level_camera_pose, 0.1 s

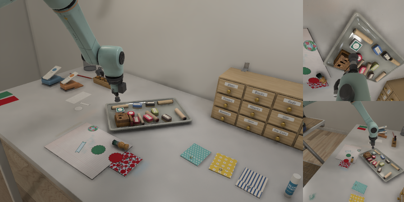R -124 442 810, 6 99 15, 40 -16 90, 40. Camera 521, 2 48 88, 100 -4 0
R469611452506599515540484590040

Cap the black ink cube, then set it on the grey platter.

R467605448511595529539469587040
